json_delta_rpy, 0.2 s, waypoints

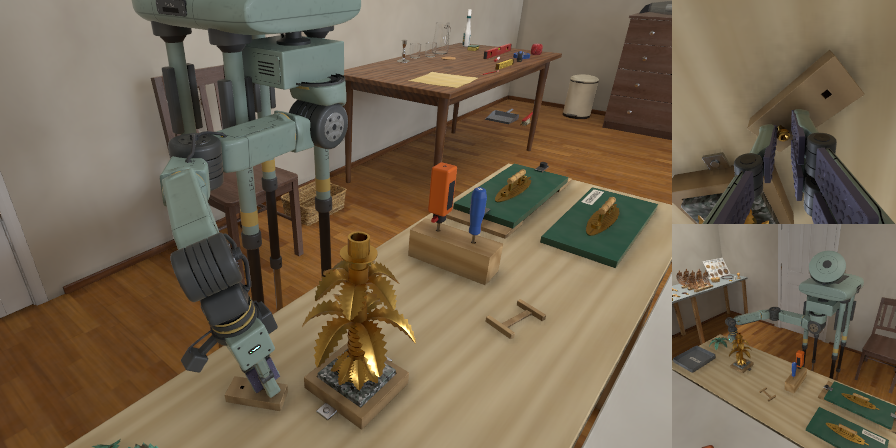R 578 -490 798, 6 25 -97, -97 24 1, 12. Base. Camera 1016 -814 1367, -59 65 -48, 75 67 -1

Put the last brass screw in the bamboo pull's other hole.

{"arm": {"position": {"x": -0.1, "y": 0.0, "z": -1.7}, "rotation": {"roll": 0.1, "pitch": -0.1, "yaw": 0.0}, "grip": 0.05}}
